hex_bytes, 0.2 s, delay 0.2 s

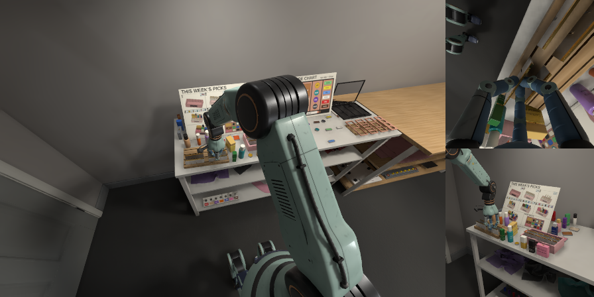R -34 638 478, 0 100 0, -16 0 99, 1, tips 0 -10 147, 6 4 146, -6 4 146. Base. Camera 693, 0 77 64, 100 0 0

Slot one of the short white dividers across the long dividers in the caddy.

77281F6137FE7FE64BFFF800800800800800800800800800800800800
